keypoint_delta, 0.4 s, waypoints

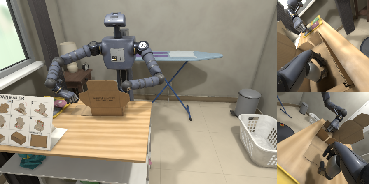R -518 694 1142, 14 99 -2, 99 -14 -7, 8, tips 17 30 106, 18 62 107, 7 43 74, -10 40 66, -21 39 59. L -204 729 1129, -1 100 -1, 100 1 -7, 15, tips 15 -34 122, 23 -63 124, 6 -65 124, -10 -41 65, -21 -39 58. Base. Camera 745, -2 47 88, 100 3 0

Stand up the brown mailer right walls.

R495517498506499501497500502t500501500i500500501m499500500r501500500l500500501 L501511500511501500493501502t500506502i500497501m500498501r500500500l500500501 B500500500
